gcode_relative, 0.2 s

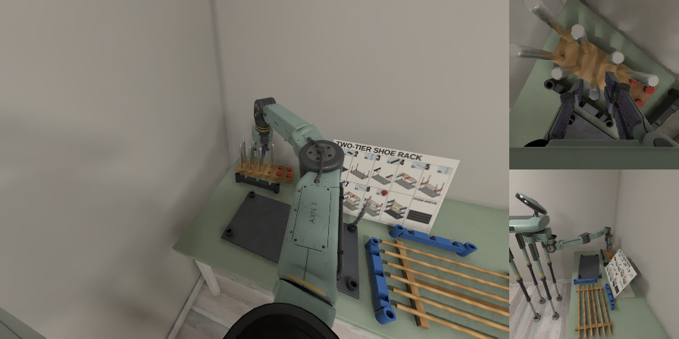R 906 246 150, 17 12 -98, 57 -82 0, 36. Base. Camera 236 29 624, 72 26 -64, 34 -94 0

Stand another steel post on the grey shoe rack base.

G91 G1 X0.0 Y0.1 Z-0.3 A0.0 B0.0 C0.0 S0.0
